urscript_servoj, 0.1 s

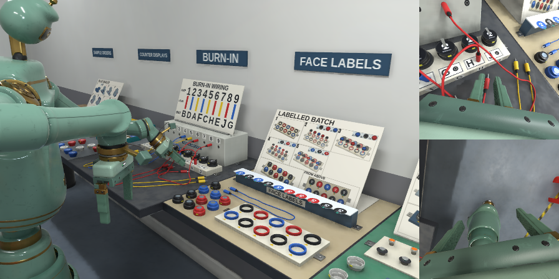R joints 60 98 -59 143 -122 98 -132, 284 -369 157, -1 0 -100, -54 -84 0, 110. L joints 48 36 -56 101 44 -69 58, 597 156 49, 67 -21 -71, -30 -95 -1, 20. Torso joints 304. Base. Camera 228 -1131 528, 34 90 -28, 93 -36 -1
servoj([1.0450, 1.7179, -1.0222, 2.4885, -2.1258, 1.7145, -2.3004]) # right
rq_move(0) # right
servoj([0.8329, 0.6333, -0.9721, 1.7579, 0.7634, -1.1970, 1.0083]) # left
rq_move(209) # left
set_torso([0.304])
set_base([0.000, 0.000, 0.0000])

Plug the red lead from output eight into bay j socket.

servoj([0.8257, 0.6305, -0.9738, 1.7484, 0.7493, -1.1805, 1.0038]) # left
